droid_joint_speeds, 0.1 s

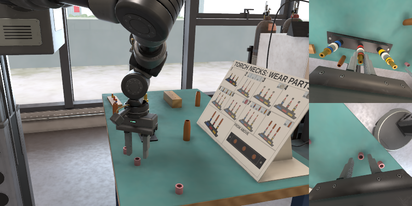R joints 82 46 -123 124 -59 -26 106, 352 -310 42, 1 0 -100, -83 56 -1, 42. L joints 105 -10 -127 104 -48 5 -161, 420 -7 140, 0 0 -100, -4 -100 0, 19. Torso joints 833. Base. Camera 240 -972 414, 23 92 -31, 97 -24 1

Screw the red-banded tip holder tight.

[0.00, 0.00, 0.00, 0.00, 0.00, 0.00, 0.00, 0.62, 0.00, 0.00, 0.00, 0.00, 0.00, 0.00, -0.02, 0.70, 0.000, 0.000, 0.000, 0.00]
